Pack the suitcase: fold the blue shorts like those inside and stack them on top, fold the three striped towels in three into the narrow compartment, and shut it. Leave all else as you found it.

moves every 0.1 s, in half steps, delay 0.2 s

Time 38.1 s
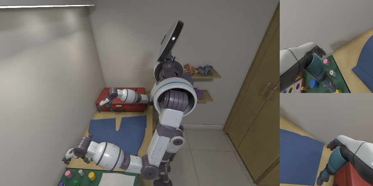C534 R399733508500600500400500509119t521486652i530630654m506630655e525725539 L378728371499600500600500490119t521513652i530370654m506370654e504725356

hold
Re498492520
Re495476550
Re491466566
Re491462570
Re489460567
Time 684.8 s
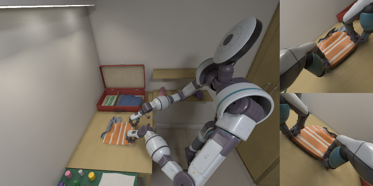C534 R472761479483598498402483490000t523546654i532564655m506563654e609714538 L469761433484599505594517472000t523457654i530436655m506437653e553702319

Ri491486493m500493496
hold
Ri492485493
Ri496482492
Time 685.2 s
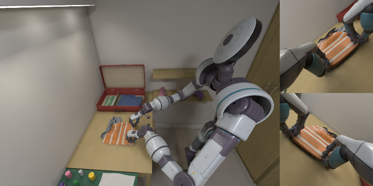C534 R472761479483598498402482490000t523547653i535563655m506561653e609714538 L468761433484599505594517472000t524457654i532436655m506438653e553702319

R497506503500500498500
R495502503502500492500 L496500499497500493500
R495496503501500486500 L495494497497500487500
R493484505502500480500 L490484498494500480500
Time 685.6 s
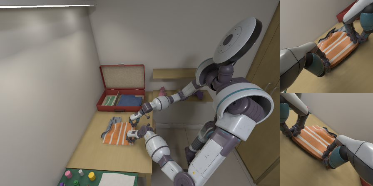C534 R472761479485599499402484490000t523547653i535564655m505562653e607714538 L468761433485599504595515472000t524457654i532436655m506439653e552702319

R491472504503500476500 L488472497493500478500
R489462504501500478500 L486462499493500478500
R487460501500500482500 L486462499494500482500t501471489e462468512
R483462502 L484462500e470472508
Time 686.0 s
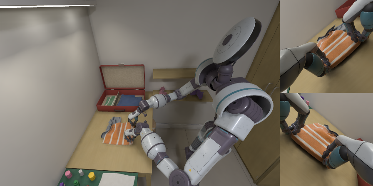C534 R471755480500600500400500490000t522547653i535564655m505562653e598710539 L466755433500600500596500472000t524456654i532436655m506439652e545697322

R477462503 L479464501
R477466503 L477468501
R474466505 L473466502
R470470506502500502500 L471470502502500502500
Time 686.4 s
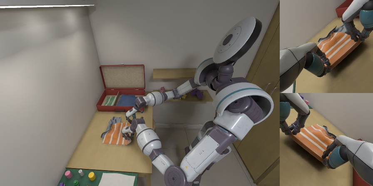C534 R467747480504600500401504490000t522547653i535564655m505562653e591707539 L462747433503600499596496472000t524456654i532436655m506439652e540692323

R468474505 L469474501
R469474503500500502500 L469476501
R466474505 L467474503500500502500
R464478506500500502500e472486498 L465480502
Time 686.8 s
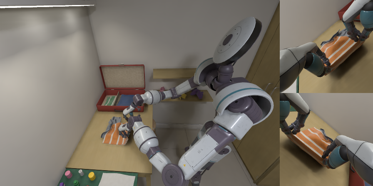C534 R461742481503600500401503490000t522547653i535564655m505562653e586706538 L456741434503600500596498472000t524456654i532436655m506439652e537690325

R464482504499500504500e472486498 L462482504502500502500
R462484506e475490494 L462484504501500504500
R462486506502500502500 L462488504
R460488505501500504500 L460490503502500502500
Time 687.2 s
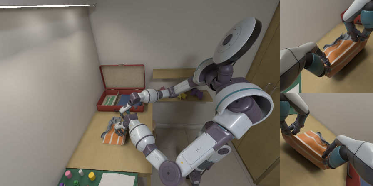C534 R452737482501600500400501490000t522547653i535564655m505562653e578703536 L447736435501600500596499472000t524456654i532436655m506439652e533687328

R460492505 L458492503501500504500e485484513
R460496505499500504500 L458496503
R460496505 L458496505501500504500
R464500506499500504500 L462498504
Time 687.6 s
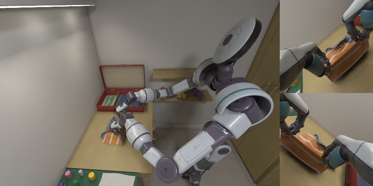C534 R443734483498600500400498490000t522547653i535564655m505562653e572701533 L438734435499600500596501472000t524456654i532436655m506439652e529684332

R468500505 L469500501
R477500503 L475500503501500504500
R483498502502500502500 L483502502
R491500502
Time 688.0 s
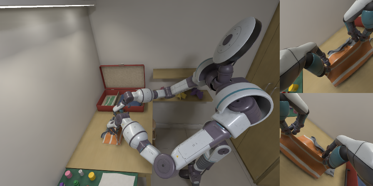C534 R435734484497600499401497490000t522547653i535564655m505562653e568699531 L431734436497600501596503472000t524456654i532436655m506439652e527683336

hold
hold
hold
hold
